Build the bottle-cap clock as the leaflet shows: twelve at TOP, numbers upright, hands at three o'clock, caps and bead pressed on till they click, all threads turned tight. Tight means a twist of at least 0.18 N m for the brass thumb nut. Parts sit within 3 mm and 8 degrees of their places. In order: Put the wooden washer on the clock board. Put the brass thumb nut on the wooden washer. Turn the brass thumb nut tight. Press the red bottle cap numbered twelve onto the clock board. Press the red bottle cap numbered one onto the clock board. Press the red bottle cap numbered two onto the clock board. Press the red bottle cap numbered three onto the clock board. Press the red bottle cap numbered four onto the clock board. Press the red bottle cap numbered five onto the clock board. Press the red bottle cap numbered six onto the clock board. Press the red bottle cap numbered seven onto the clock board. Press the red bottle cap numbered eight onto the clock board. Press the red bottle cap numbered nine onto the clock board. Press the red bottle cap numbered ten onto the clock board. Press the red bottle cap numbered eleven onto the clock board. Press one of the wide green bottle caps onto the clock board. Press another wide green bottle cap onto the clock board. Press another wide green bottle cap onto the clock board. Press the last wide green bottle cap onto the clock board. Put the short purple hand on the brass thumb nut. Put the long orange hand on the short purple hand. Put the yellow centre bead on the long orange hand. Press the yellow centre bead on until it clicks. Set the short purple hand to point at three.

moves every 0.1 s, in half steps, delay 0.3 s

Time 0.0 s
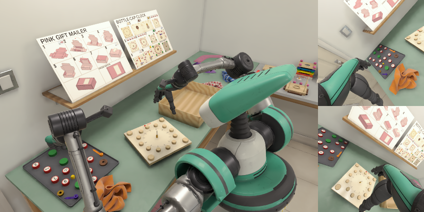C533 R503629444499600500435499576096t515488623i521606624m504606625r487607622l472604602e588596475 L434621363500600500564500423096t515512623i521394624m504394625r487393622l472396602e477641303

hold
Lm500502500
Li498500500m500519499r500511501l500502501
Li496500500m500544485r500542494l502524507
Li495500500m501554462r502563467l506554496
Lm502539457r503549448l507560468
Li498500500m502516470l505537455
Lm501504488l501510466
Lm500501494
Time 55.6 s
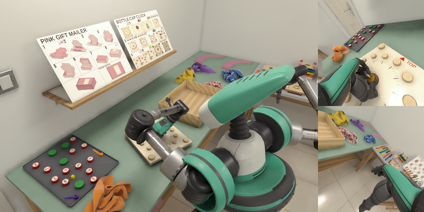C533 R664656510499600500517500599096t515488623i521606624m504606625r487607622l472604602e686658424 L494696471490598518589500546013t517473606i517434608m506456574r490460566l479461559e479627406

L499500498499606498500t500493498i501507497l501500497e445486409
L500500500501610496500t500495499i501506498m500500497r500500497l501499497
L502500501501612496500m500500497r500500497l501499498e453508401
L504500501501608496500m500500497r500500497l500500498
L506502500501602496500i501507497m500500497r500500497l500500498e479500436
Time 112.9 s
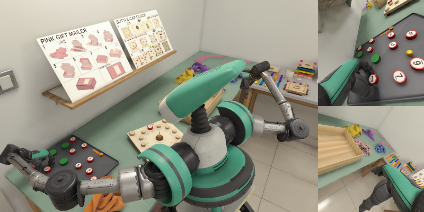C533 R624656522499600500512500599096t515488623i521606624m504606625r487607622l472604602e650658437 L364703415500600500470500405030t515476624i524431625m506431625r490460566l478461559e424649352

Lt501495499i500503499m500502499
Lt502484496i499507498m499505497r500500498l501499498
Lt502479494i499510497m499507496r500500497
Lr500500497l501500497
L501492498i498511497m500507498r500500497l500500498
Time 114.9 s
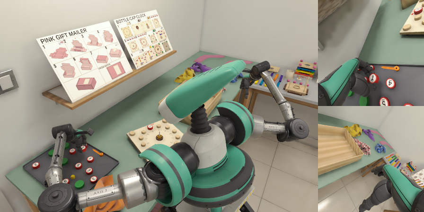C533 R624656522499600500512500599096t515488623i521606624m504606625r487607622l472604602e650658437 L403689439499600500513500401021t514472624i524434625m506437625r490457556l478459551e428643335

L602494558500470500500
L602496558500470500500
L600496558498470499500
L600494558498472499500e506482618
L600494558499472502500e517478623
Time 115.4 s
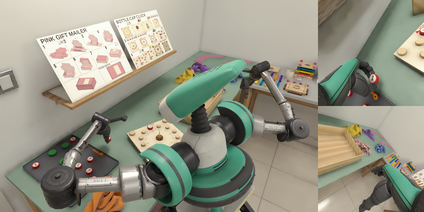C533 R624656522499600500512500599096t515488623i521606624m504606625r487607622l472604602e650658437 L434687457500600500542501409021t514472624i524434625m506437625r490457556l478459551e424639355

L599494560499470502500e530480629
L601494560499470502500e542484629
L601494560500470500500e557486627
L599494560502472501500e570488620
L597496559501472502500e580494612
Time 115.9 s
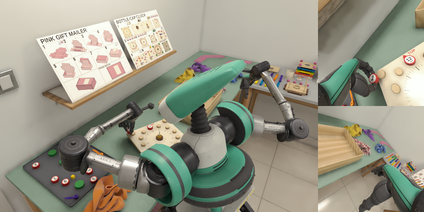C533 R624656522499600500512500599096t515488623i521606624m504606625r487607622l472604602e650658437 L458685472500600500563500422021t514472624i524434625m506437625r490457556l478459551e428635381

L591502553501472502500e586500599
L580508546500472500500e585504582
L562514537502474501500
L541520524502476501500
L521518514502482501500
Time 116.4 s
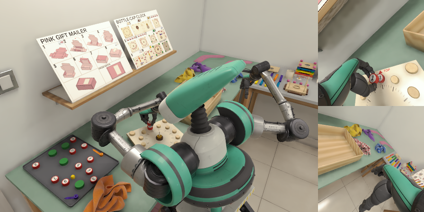C533 R624656522499600500512500599096t515488623i521606624m504606625r487607622l472604602e650658437 L484685488499600500581501442021t514472624i524434625m506437625r490457556l478459551e447632412

L507514504500488500500
L502508501
L498504499501498498500
L500502500
hold
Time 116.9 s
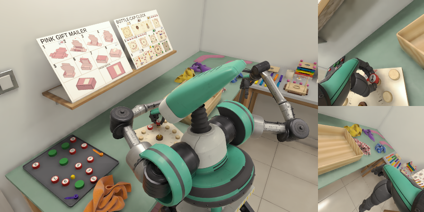C533 R624656522499600500512500599096t515488623i521606624m504606625r487607622l472604602e650658437 L494689494499600500591501458021t514472624i524434625m506437625r490457556l478459551e460635423

hold
hold
L501500498500494500500
L501504496500484500500
L504508495499480502500
L503510497499486502500
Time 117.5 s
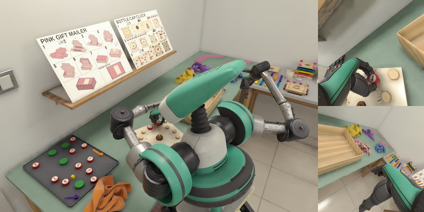C533 R624656522499600500512500599096t515488623i521606624m504606625r487607622l472604602e650658437 L494690494500600500591500459021t514472624i524434625m506437625r490457556l478459551e460636423

L501510498
L501510498
L501510498
L500512500
L500512500
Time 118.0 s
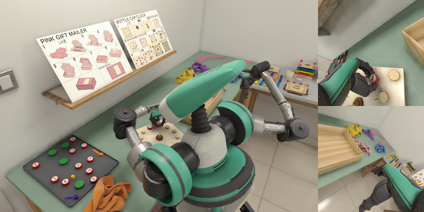C533 R624656522499600500512500599096t515488623i521606624m504606625r487607622l472604602e650658437 L495692493499600500595500470021t514472624i524434625m506437625r490457556l478459551e462638424

L500510500t504476492m499509496
L500512500
L500516500
L501520498
L499524498
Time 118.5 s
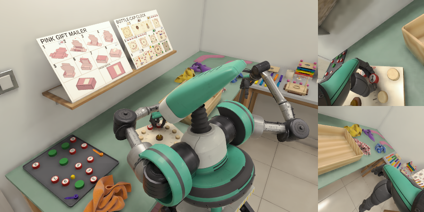C533 R624656522499600500512500599096t515488623i521606624m504606625r487607622l472604602e650658437 L495695493499600500595501470021t514472624i524434625m506437625r490457556l478459551e462639424

L498500499t503475492i499514496m500510496
hold
hold
hold
hold
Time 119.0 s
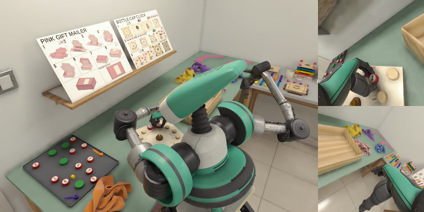C533 R624656522499600500512500599096t515488623i521606624m504606625r487607622l472604602e650658437 L495695493499600500595501470021t515472624i524433625m506437625r490457556l478459551e462639424

hold
L500502500501500496500t502486496i498507498m500506498
L500500500t500499500i500501500m500501500
Lt500501500i500499500m500499500
L500496500t500501500i500499500m500498500
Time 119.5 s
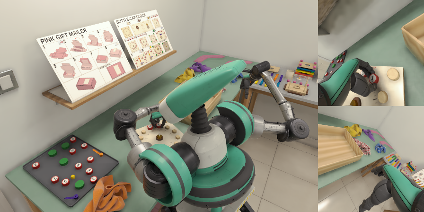C533 R624656522499600500512500599096t515488623i521606624m504606625r487607622l472604602e650658437 L495695493499600500595501470021t514472624i525434625m506437625r490457556l478459551e462639424

L501492498t500501500i500498500m500497500
L500486500501502498500t500502500i500498500m500497500
L500480500500510500500t500505500i500496500m500494500r500501502l500501502
L501478498500522500500t501503500r500502506l500501503
L499482498500542500500i499499500r500501504l501503504
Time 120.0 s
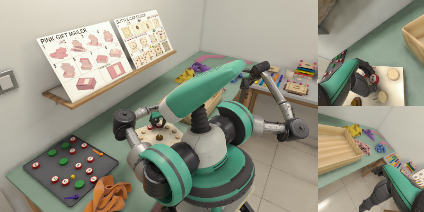C533 R624656522499600500512500599096t515488623i521606624m504606625r487607622l472604602e650658437 L495694493500600500595500470027t514475625i525431626m506434625r490457556l478459551e462639424

L499484498500554500500r500503504l501501505e459482469
L499486498501552498500r500502504e461484470
L501488498501542498500l500499503
L500494500500524500500l500500502
L500496500500508500500r500499502
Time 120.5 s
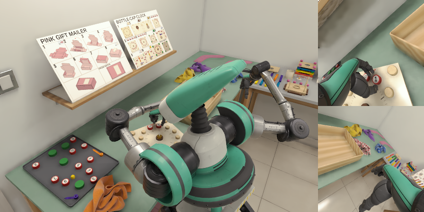C533 R624656522499600500512500599096t515488623i521606624m504606625r487607622l472604602e650658437 L495688493500600500580500441034t515478625i524428626m506429625r490460562l479461557e456636420

hold
hold
L491500493500496500500t500501500i500499500m500498500
L482498484500494500500
L468498472500492500500
L455498462500490500500
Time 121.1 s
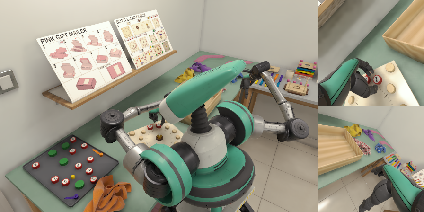C533 R624656522499600500512500599096t515488623i521606624m504606625r487607622l472604602e650658437 L495687493501600500571500429034t515478625i524428626m506429625r490460566l478461559e451635416

L437500451498488499500e452494449
L423500441498488499500
L414500432500488500500
L408500428500488500500
L404500429498488499500e447500402
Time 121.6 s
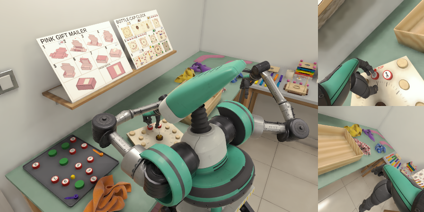C533 R624656522499600500512500599096t515488623i521606624m504606625r487607622l472604602e650658437 L485687485501600501576500435037t515479625i524428626m506427625r490460566l478461559e443634409

L403500431498488499500e458498401
L403500433498488499500e467500399
L400498436498488499500
L397502439500488500500
L396504441500488500500
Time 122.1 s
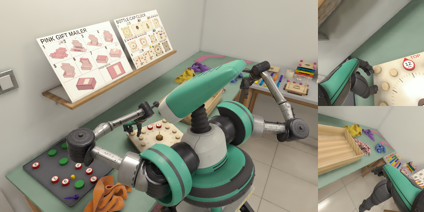C533 R624656522499600500512500599096t515488623i521606624m504606625r487607622l472604602e650658437 L460688466501600501583500444037t515479625i524428626m506427625r490460566l478461559e429635384

L395504445500488500500
L394504449500488500500e503508418
L391504452500488500500e507506431
L390504456499488502500e509504440
L387504457499488502500
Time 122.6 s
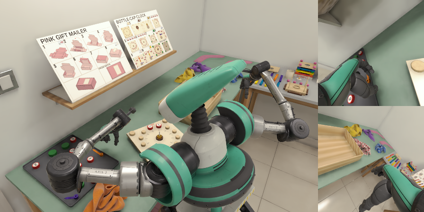C533 R624656522499600500512500599096t515488623i521606624m504606625r487607622l472604602e650658437 L432688449501600501588499453037t515479625i524428626m506427625r490460566l478461559e424638357

L387504459500488500500
L386504461500486500500
L385504465501486502500
L384504469501488502500
L384504469501488502500e499498504
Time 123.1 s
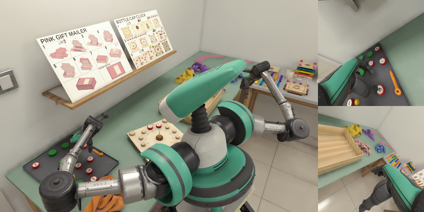C533 R624656522499600500512500599096t515488623i521606624m504606625r487607622l472604602e650657437 L402690436501600500593499463037t515479625i524428626m506427625r490460566l478461559e426640342

L384504471499488502500e496496513
L383504473501488502500e493498523
L391510475501488502500
L404514479501488502500
L427520485499488502500
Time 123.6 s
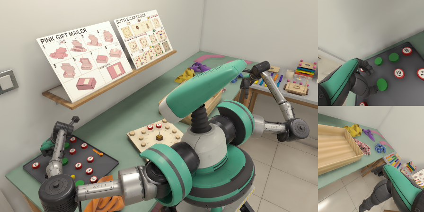C533 R624656522499600500512500599096t515488623i521606624m504606625r487607622l472604602e650658437 L371691426501600500597499474037t515479625i524428626m506427625r490460566l478461559e426641342

L450522492499488502500
L474520497501492502500
L489516501501494502500
L498510501
L501504502500498500500
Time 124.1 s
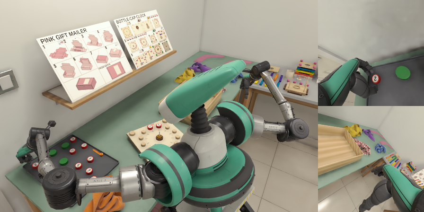C533 R624656522499600500512500599096t515488623i521606624m504606625r487607622l472604602e650658437 L349696420501600500599499485037t515479625i524428626m506427625r490460566l478461559e425642350

L502502501
hold
hold
hold
hold
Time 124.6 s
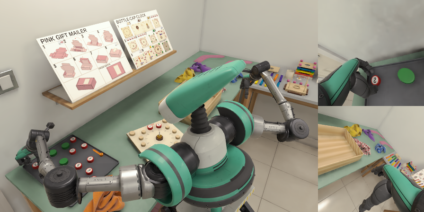C533 R624656522499600500512500599096t515488623i521606624m504606625r487607622l472604602e650658437 L347699421501600500599499488037t515479625i524428626m506427625r490460566l478461559e424643351

L502502501499500502500
L502510501
L502518499
L500518500
L500512500
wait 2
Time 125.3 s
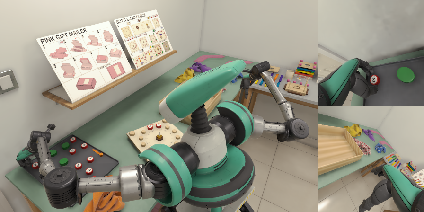C533 R624656522499600500512500599096t515488623i521606624m504606625r487607622l472604602e650658437 L348701420500600500599500488037t515479625i524428626m506427625r490460566l478461559e424644351

L500500500
hold
Lt500496500i500504500m500503500
Lt500494500i500506500m500505500
Li500506500m500505500
Lt500495500i500506500m500505500
Lt500500499i500501500m500505500
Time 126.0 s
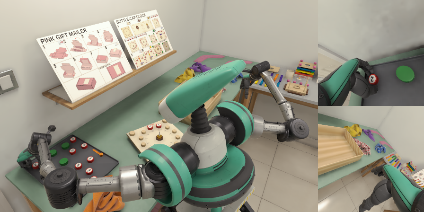C533 R624656522499600500512500599096t515488623i521606624m504606625r487607622l472604602e650658437 L348703420500600500599500488035t515478625i524428626m506428625r490460566l478461559e424645351

Lt500501500i500501499m500505500
Lt500498500i500504499m500501500
Lt501487497i499508498m500503498r500500499l500500499
Lt502477493i498511497m500507496r500500497l501500497
Lt503472490i498514496m500511495
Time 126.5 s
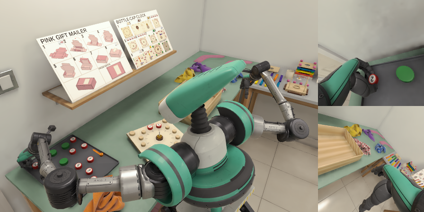C533 R624656522499600500512500599096t515488623i521606624m504606625r487607622l472604602e650658437 L348702421500600500599500488026t515476624i524433626m506435626r490460566l478461559e424645351

L500498500r500500497l501499497
L500488500t503475492r500500497
L502476501500502500500i497515495l500500498
L510460501500514500500r500500497l500500498
L524450503500528500500
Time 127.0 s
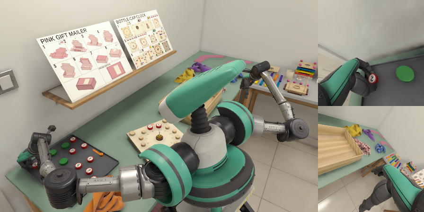C533 R624656522499600500512500599096t515488623i521606624m504606625r487607622l472604602e650658437 L348703420500600500599500488022t515472624i525434626m506435625r490460563l479460556e424645351

L552450509500544500500r500499497l500499498e509482455
L580456517500556500500
L602466521500560500500
L616478523501562498500r499499499l500499498
L621484526501564498500
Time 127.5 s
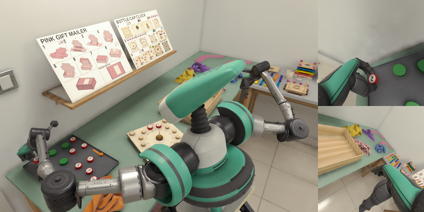C533 R624656522499600500512500599096t515488623i521606624m504606625r487607622l472604602e650658437 L353692422500600500595500469022t514473624i524435626m507435625r490460558l479460553e426642345

L623490527501564498500
L623490529501562498500t504475491r500498499
L620490530499562498500
L620490532499564498500e500492500
L621490535501564496500
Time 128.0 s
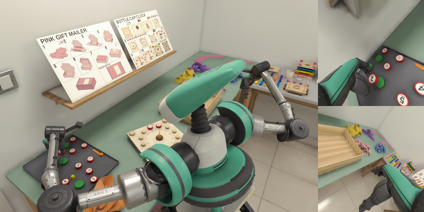C533 R624656522499600500512500599096t515488623i521606624m504606625r487607622l472604602e650658437 L383686429499600500563501422022t514473624i524435626m507435625r490458557l478458551e429642332

L620488539501564496500
L619490540499562498500
L617490542499562498500
L616488544501564498500e483492553
L614490545501564498500e483488568
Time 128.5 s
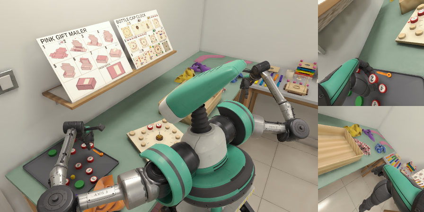C533 R624656522499600500512500599096t515488623i521606624m504606625r487607622l472604602e650658437 L414683438499600500510500401022t515472624i524435626m507435625r490457556l478458551e429641333

L613490549501562498500e484490585
L611490555499562498500e487494596
L611490557499562498500e493500610
L608488558501562498500e502498615
L606490559501562498500e514498625
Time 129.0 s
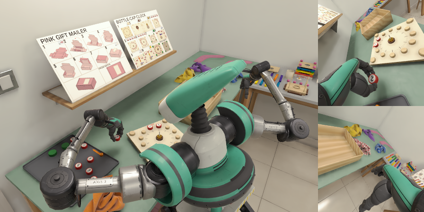C533 R624656522499600500512500599096t515488623i521606624m504606625r487607622l472604602e650658437 L445680451499600500454500411022t515472624i524435626m507435625r490457556l478458551e425639349

L605488563502562501500e526498626
L604488565502562501500e541502632
L601488568500560500500e559502635
L601492570500560500500e577502632
L597502569502562501500e593504625
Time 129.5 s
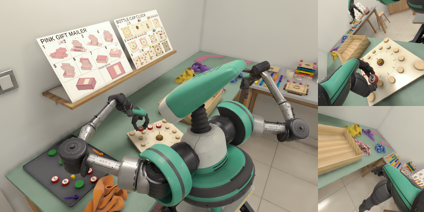C533 R624656522499600500512500599096t515488623i521606624m504606625r487607622l472604602e650658437 L477677469499600500410499457022t515472624i524435626m507436625r490457556l478458551e430638388

L590516563502562501500e605508613
L573534550502562499500e606514595
L552548538502560501500
L529544523502554501500
L514538510502546501500
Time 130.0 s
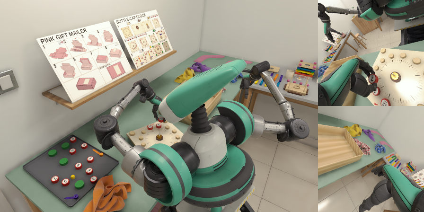C533 R624656522499600500512500599096t515488623i521606624m504606625r487607622l472604602e650658437 L500677486500600500400500507022t515472624i524435626m507435625r490457556l478458551e450639415

L503524505502532501500
L499514502500520500500
L498506499
L500504500
L498500499501500502500
